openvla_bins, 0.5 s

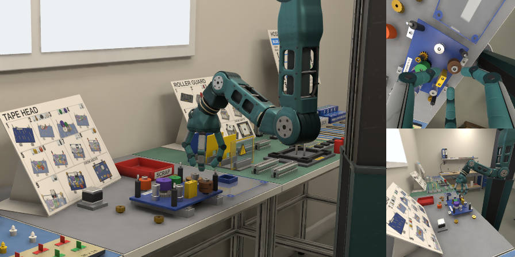R 27 98 1805, -3 98 18, 80 13 -58, 48, tips 0 -33 153, 28 16 152, -28 16 152. Base. Camera 1401, 3 -98 -19

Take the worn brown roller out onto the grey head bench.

134 162 136 128 129 128 84 128 128 128 128 128 128 128 128 128 128 128 128
